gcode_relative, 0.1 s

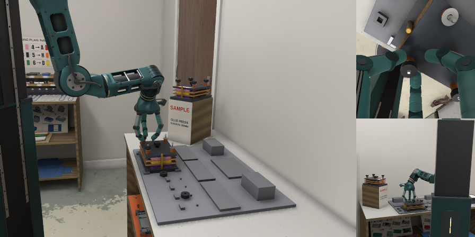R 282 284 99, 1 0 -100, 50 -86 0, 33, tips 0 -24 152, 21 12 152, -23 13 153. Base. Camera 568 -717 425, -16 96 -24, 98 17 3

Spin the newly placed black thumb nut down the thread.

G91 G1 X-2.4 Y7.4 Z-0.3 A0.0 B0.1 C0.2 S31.7
M100 (middle) -0.2 0.2 -0.9
